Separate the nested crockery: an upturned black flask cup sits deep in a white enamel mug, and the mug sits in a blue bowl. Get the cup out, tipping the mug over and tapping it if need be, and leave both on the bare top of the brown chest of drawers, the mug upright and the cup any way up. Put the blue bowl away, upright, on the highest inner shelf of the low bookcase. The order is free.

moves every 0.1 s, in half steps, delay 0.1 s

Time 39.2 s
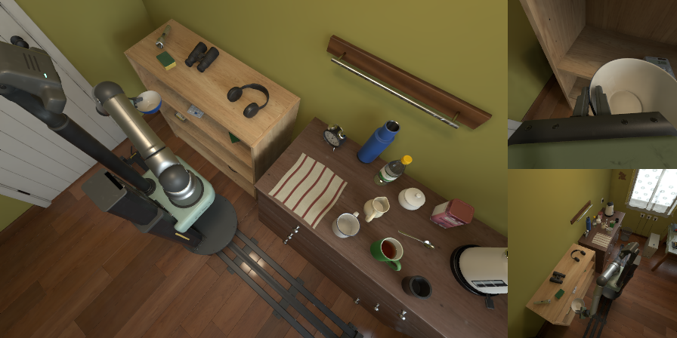C567 R332771476536558574593487466011e363673397

hold
hold
hold
R510508516
R520520538
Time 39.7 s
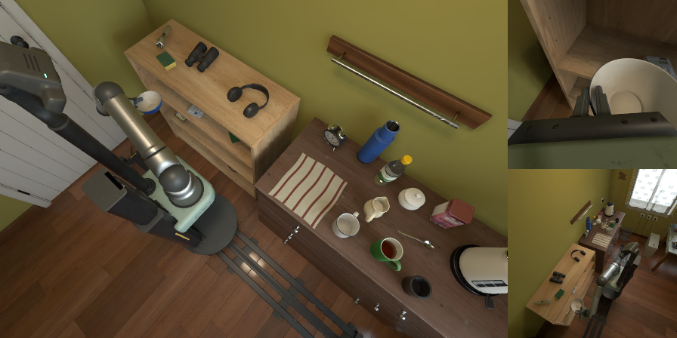C567 R333771478535558574593487466011e364673398

R535536561
R542542576
R547538585
R549528586
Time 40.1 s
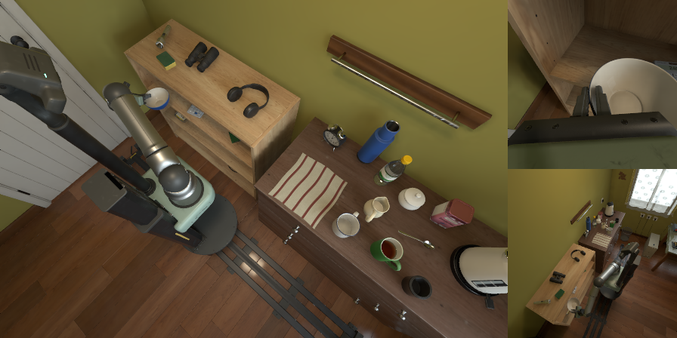C567 R341780494536557574593487465011e367683405

R548520583
R548514581
R545508579
R544508575
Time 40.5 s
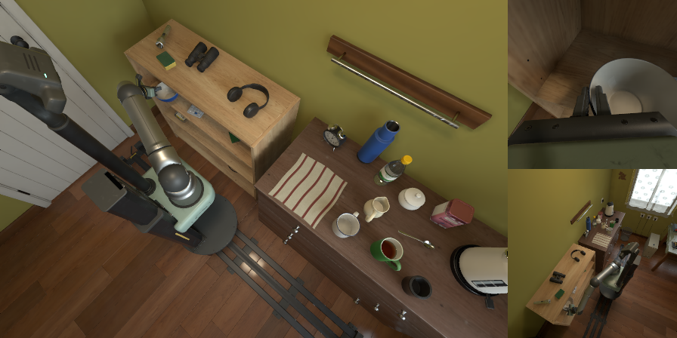C567 R352784512536558574593486466011e373693413

R534518559
R523528540
R511526518
R503518503502500499500
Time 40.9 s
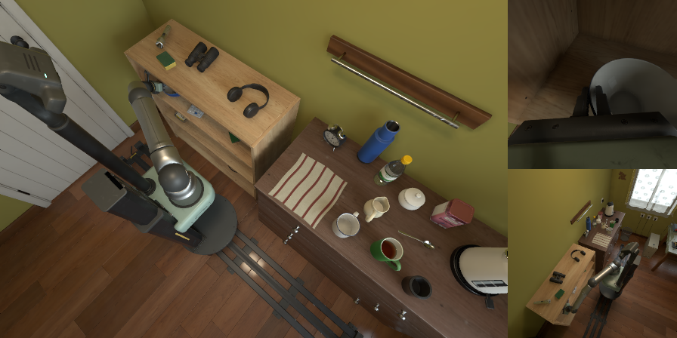C567 R357789522536558574593487466011e376702416

hold
R499502498
hold
hold
R499500498498500501533
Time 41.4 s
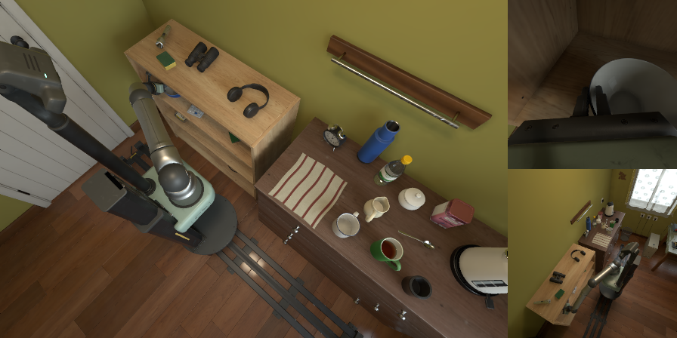C567 R357790522535557574593487466011e376703416

R499498496
R495486487e506480498
R487474474500500500503
R482462461500500500500
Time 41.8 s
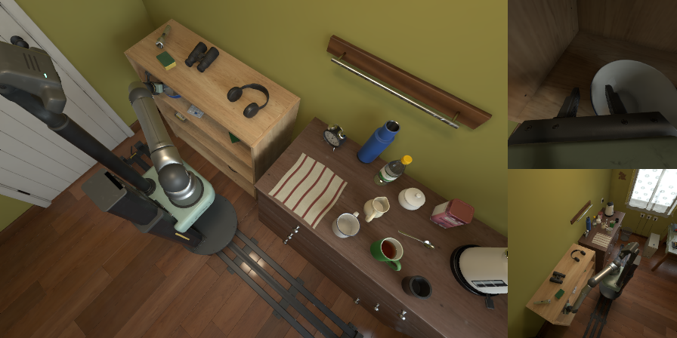C567 R356787519535558574593488466047e376699416

R472460447500500500513
R459470428
R448482412499500498513
R442488405
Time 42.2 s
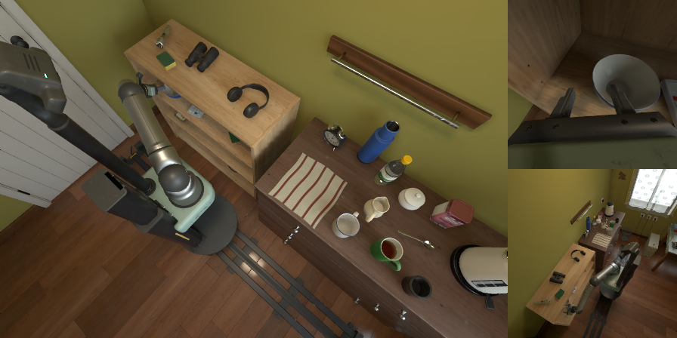C567 R347780503535557574593487466073e371686409

R444490405498502501511
R448494412
R455494423500500500504
R467496445
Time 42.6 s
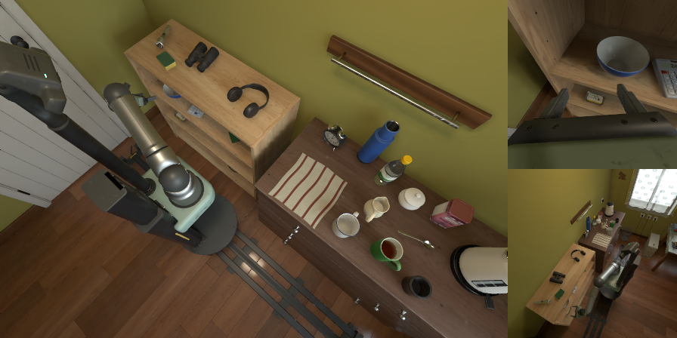C567 R336778484534558574593488466088e364679401

R481498466
R490500484
hold
hold
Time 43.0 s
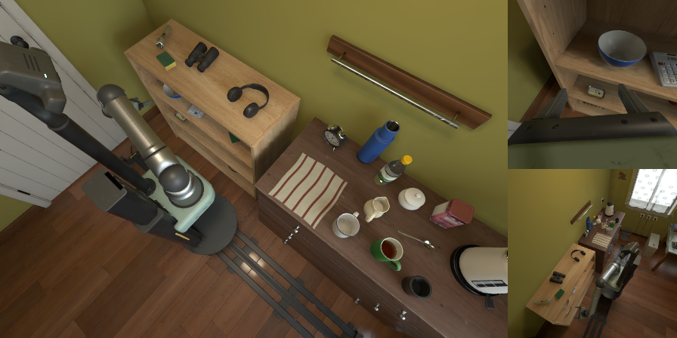C567 R333778479535558574593488466088e362678399

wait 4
R498500501
hold
R500500500
hold
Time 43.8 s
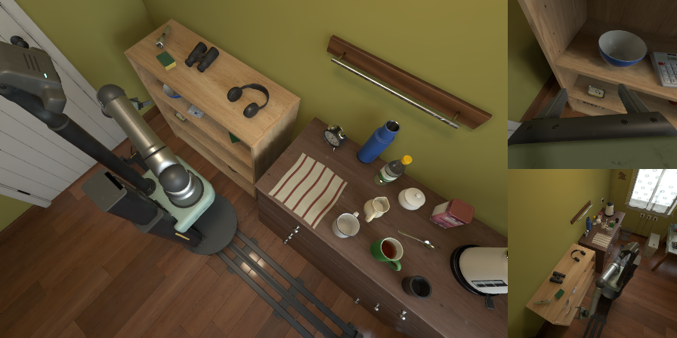C567 R333778479535558574593487466088e362678399

hold
hold
hold
hold
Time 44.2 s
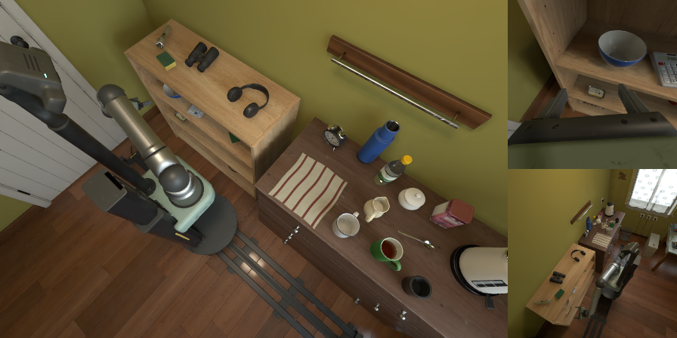C567 R333778479535558574593487466088e362678399

hold
hold
hold
hold
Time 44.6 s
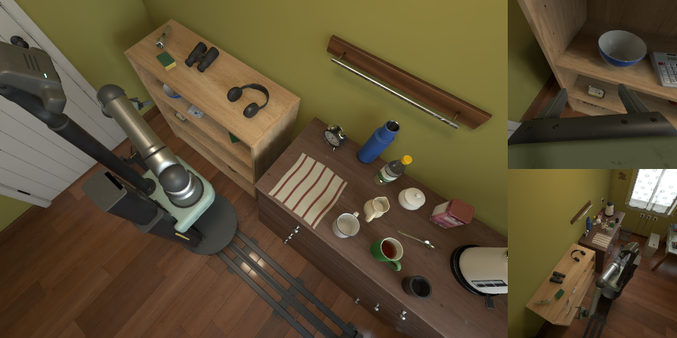C567 R333778479535558574593487466088e362678399

done
